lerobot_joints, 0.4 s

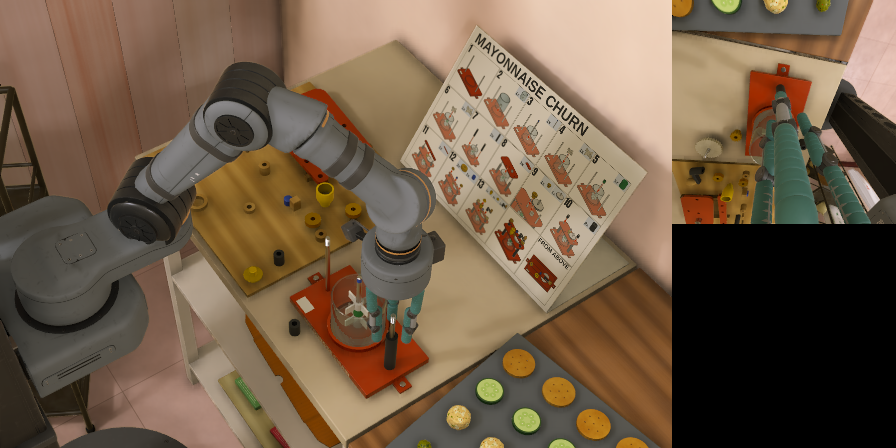R joints 1 49 27 100 -17 62 -30, 455 -288 944, 0 0 -100, -60 -80 0, 36. Torso joints 734. Base. Camera -110 -977 2265, 35 53 -77, 83 -55 0
{"j1.pos": 0.8, "j2.pos": 49.5, "j3.pos": 27.2, "j4.pos": 99.5, "j5.pos": -16.7, "j6.pos": 62.0, "j7.pos": -30.4, "grip.pos": 28, "t1.pos": 734.0, "forward.pos": 0.0, "left.pos": 0.0, "turn_left.pos": 0.0}

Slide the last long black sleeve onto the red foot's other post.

{"j1.pos": 2.3, "j2.pos": 45.6, "j3.pos": 20.6, "j4.pos": 95.5, "j5.pos": -21.1, "j6.pos": 75.2, "j7.pos": -32.5, "grip.pos": 28, "t1.pos": 734.0, "forward.pos": 0.0, "left.pos": 0.0, "turn_left.pos": 0.0}
